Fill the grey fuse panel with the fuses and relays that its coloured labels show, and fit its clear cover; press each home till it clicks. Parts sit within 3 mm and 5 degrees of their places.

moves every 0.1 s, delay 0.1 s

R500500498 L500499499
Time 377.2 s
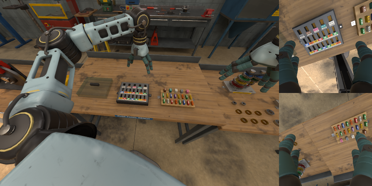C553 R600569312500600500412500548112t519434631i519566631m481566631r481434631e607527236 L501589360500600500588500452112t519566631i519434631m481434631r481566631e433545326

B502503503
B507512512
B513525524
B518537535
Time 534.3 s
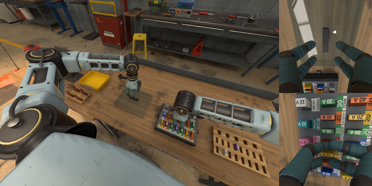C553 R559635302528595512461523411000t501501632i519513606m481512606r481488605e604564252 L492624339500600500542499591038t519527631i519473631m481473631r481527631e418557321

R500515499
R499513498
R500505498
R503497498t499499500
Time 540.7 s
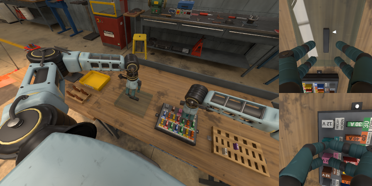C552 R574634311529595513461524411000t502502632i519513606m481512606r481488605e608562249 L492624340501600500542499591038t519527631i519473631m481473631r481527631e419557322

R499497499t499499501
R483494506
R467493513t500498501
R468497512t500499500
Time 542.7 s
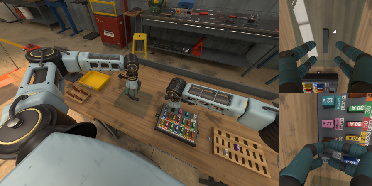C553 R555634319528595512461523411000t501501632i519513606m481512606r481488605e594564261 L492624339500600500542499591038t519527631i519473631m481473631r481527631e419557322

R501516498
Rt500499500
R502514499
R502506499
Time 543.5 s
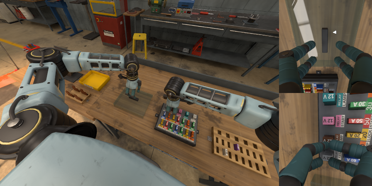C553 R550632321528595511461522411000t501500632i519513606m481512606r481488605e589564263 L492624339500600500542500591038t519527631i519473631m481473631r481527631e418557321

R482503505
R495511500
R501517499
R502516498
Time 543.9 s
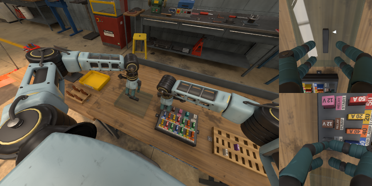C553 R545634323528595512461523411000t501500632i519513606m481512606r481488605e585565266 L492624339500600500542499591038t519527631i519473631m481473631r481527631e419557322

Rt500501500
R502515499
R502513499
R502505499
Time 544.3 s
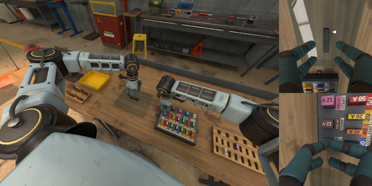C552 R546634324529595513461524411000t501500632i519513606m481512606r481488605e585566267 L492624340501600500542499591038t519527631i519473631m481473631r481527631e419557322

R502497498
R502495498
hold
hold
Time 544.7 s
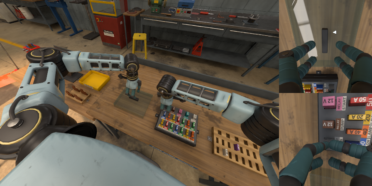C553 R545633322528595511461522411000t501501632i519513606m481512606r481488605e585565265 L492624339500600500542500591038t519527631i519473631m481473631r481527631e418557320

R500498497
hold
R501499499 L500501499
R501495499500500501500 L500506500
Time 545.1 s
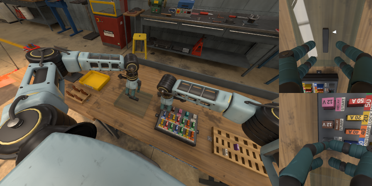C553 R546632322528595511461522411000t501501632i519513606m481512606r481488605e586565265 L492624339500600500542500591038t519527631i519473631m481473631r481527631e418557321

R503489497500500502500 L499511500500500501500
R510486489501499506500 L497518500
R520485481502499511500 L496523500
R528487473502499515500 L497525499
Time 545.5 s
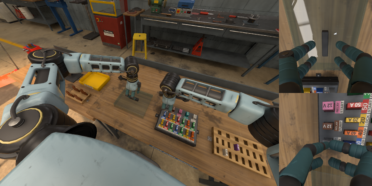C553 R550627319519597513460520410000t501501632i519513606m481512606r481488605e593563261 L491631339500600500542500591038t519527631i519473631m481473631r481527631e419559321

R533491469502499518500 L499522499501501500500
R535493467502499520500e551502447 L500517499
R536495467502498521500e547502441 L500511499t500495500i500505500m500505500r500495500
R536495467502498521500 L500506498
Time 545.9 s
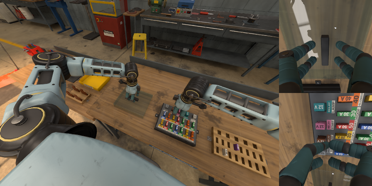C553 R561625308495599516458513410000t501501632i519513606m481513606r481488605e610563243 L490637340500600500543500590034t519525631i519475631m481475631r481525631e419561321

R536495466502498521500 L500503498t500490500i500511500m500511500r500489500
R536495467502499521500 Lt500488500i500513500m500513500r500488500
R535496467501499520500 L500500499t500496499i500507498m500507498r500493498
R532496471501499518500 Lt500485493i500524489m500524489r500476489
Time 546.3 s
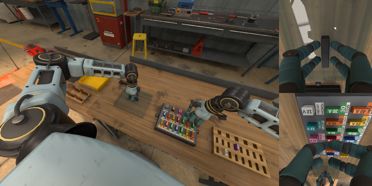C553 R572623297471594519457505410000t501501632i519513606m481513606r481488605e621565220 L490637340500600501543500590014t519515631i519485631m481485631r481515631e419561321

R527496476502499515500 Lt500495499i500507498m500507498r500493498
R519498482501499511500 Lt500484494i500524489m500524489r500476489
R512499487 Lt500473485i500539473m500539473r500461473
R506499493500499503500 Lt500467478i500545461m500546461r500455462
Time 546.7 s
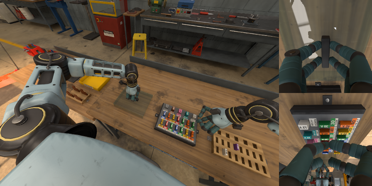C553 R578623291460589519458501409000t501501632i519513606m481513606r481488605e623565208 L490637340500600501543500590010t519513630i519487630m481487630r481513630e419561321

Lt500469480i500544464m500544464r500456464
Lt500470481i500543465m500543465r500457466
Lt500471481r500458466
Lt500471482i500542466m500542466r500458467
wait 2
Li500542467m500542467
R499500498
hold
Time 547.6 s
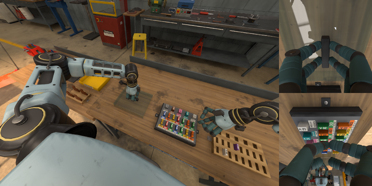C553 R579622291459589519458500409000t501501632i519513606m481513606r481488605e623565206 L490637340500600500543500590009t519512630i519487630m481488630r481513630e419561321

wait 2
Rt500499500
Rt503490503i500505508m500506508r500494508 L500498499
Rt507471507i500521522m500521522r500479522
Rt513448503i500541525m500541525r500459525
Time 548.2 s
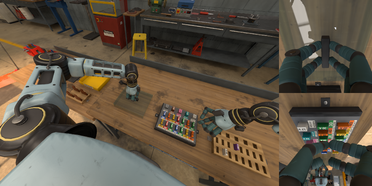C553 R579623290459589519458500409012t504490636i519518614m481518614r481482614e623565206 L491637340500600500543500590009t519512630i519487630m481488630r481513630e419561321

Rt514447496i500547517m500547517r500453517
Rt509466494
Rt505483495i500518500
Rt502491497i500507499m500507499r500492499
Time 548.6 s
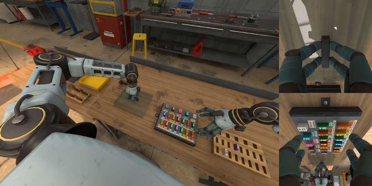C553 R579623290459589519458500409108t517439633i519563632m481563631r481437631e623565206 L491637340500600501543500590009t519512630i519487630m481488630r481513630e419561321

Rr500497500
R501499498m500501500 L500498498
R507496496 L500490498
R516492492 L500479498t500472483r500459468
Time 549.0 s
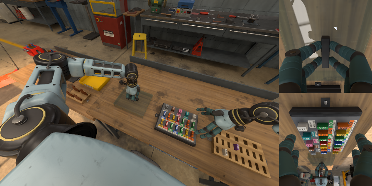C553 R580622290459589519458500409112t518434631i519566631m481566631r481434631e623565206 L491637339500600501543500590009t519512630i519487630m481488630r481513630e419561321

R530487485 L500462498
R541483479 L504449496
R548479476 L518451488
R550478476 L535461479e528486513
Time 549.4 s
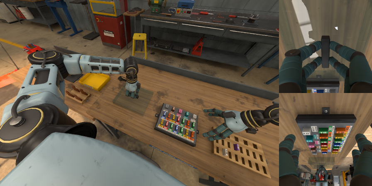C553 R590618285459589519458500409112t518434631i519566631m481566631r481434631e623562197 L491624339500600501543499590009t519512630i519487630m481488630r481513630e418557321

R549479477 L549478471e541489518
R546481479e498492483 L555490468
R536485483 L557497466
R524489488 L557498465500499499500
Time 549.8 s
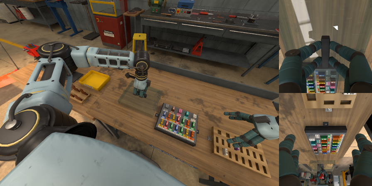C553 R607610278458589519458500409112t518434631i519566631m481566631r481434631e621559190 L508616330499600501543500590009t519512630i519487630m481488630r481513630e434553327

R512495492 L557500464
R504497496 L557500465
L557500465
L557499465
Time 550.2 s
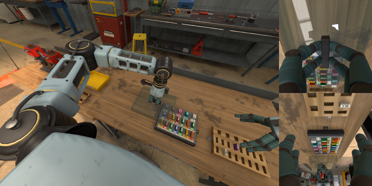C553 R612609275459589519458500409112t518434631i519566631m481566631r481434631e621559189 L528617318499600501542499591009t519512630i519487630m481488630r481513630e456554329

L557499465
L556500466
L551507469
L543515473
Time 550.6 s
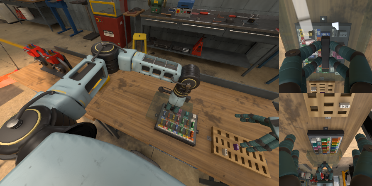C553 R612609275459589519458500409112t518434631i519566631m481566631r481434631e621559189 L548617306499600501542500591009t519512630i519487630m481488630r481513630e477555324

L527520483
L512520492
L502514498
hold
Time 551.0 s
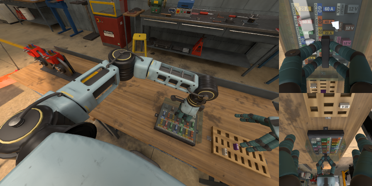C553 R611609275459589519458500409112t518434631i519566631m481566631r481434631e620559189 L557624300499600501542499591009t519512630i519487630m481488630r481513630e484559320

hold
hold
hold
hold
